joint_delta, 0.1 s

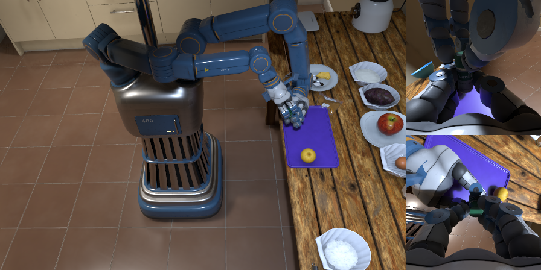R joints -48 98 71 47 -95 64 80, 274 505 138, 17 47 -87, 93 22 30, 12, tips 0 -17 115, 15 16 117, -17 19 117. L joints 81 47 -4 101 -103 -95 78, 282 517 91, 93 -36 2, -32 -86 -41, 6, tips 0 4 116, 12 -24 124, -16 -25 124. Torso joints 107. Camera 1139 318 1035, -64 -9 -76, -4 100 -9

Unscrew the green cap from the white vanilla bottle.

R516490483529513479244488t500506497i499496498m502496498 L500500500500499500500494t500469465i497521491m509536480
